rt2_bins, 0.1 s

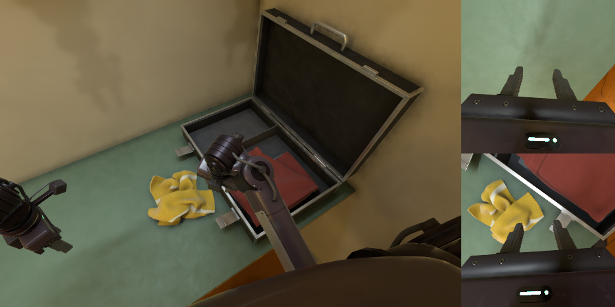R 451 -105 184, 24 2 -97, -63 -75 -17, 50. L 437 316 182, 1 0 -100, -87 -50 0, 50. Base. Head -20 52. Camera 126 -23 761, 58 -21 -79, -34 -94 0

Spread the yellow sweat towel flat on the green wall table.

0 128 128 128 128 128 128 139 128 128 128 128 128 128 139 124 134 138 128 128
